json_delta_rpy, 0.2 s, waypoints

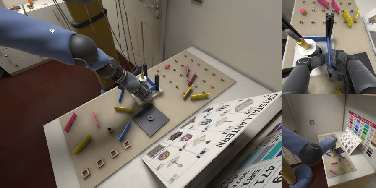R 688 -355 948, 26 46 -85, 90 -43 4, 0, tips 0 -10 176, 15 8 178, -15 11 178. Base. Camera 952 -676 1472, -41 45 -79, 80 60 -7

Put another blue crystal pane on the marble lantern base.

{"arm": {"position": {"x": -0.2, "y": -0.4, "z": -8.2}, "rotation": {"roll": -0.1, "pitch": -0.1, "yaw": -0.1}, "thumb": {"thumb_x": 0.0, "thumb_y": 22.4, "thumb_z": -11.6}, "index": {"index_x": 0.0, "index_y": -20.0, "index_z": -10.0}, "middle": {"middle_x": 0.0, "middle_y": -17.0, "middle_z": -7.9}}, "base": {"forward": -0.5, "left": -0.7, "turn_left": 0.0}}
